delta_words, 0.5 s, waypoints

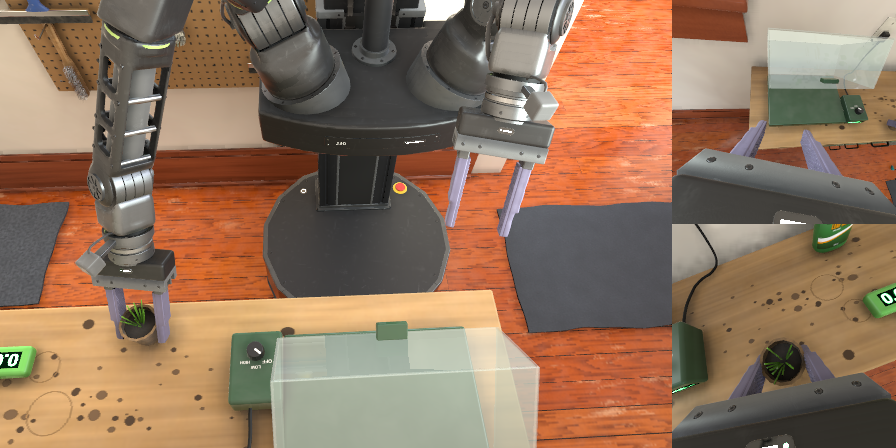R -294 772 280, -4 86 -51, -100 1 9, 56. L 205 560 362, -11 83 -55, -98 0 20, 60. Camera 804, 2 85 53, 100 -2 0

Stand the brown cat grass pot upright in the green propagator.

R right 4 up 54 away 2 tipaway 0 close 3 L right 0 ccw 1
